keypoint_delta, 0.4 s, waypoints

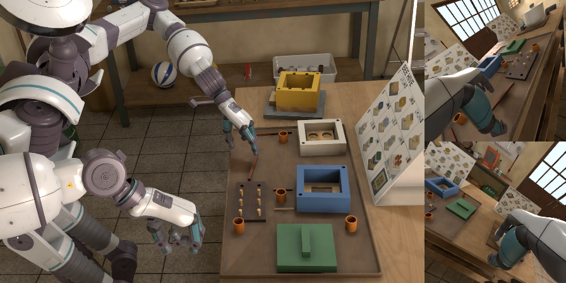R -148 773 732, -1 100 0, 100 1 -9, 21, tips 21 29 153, 23 86 155, 9 55 93. L 4 993 1378, 9 99 -11, -74 14 66, 58, tips 22 -6 153, 22 -114 155, 9 -55 93. Base. Camera 1054, -6 57 82, 99 10 0

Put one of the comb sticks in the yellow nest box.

R500500500504500500495500500t500500500i500500500m500500500 L519502470499495491481510544t502483482i501516489m500501499 B500500500
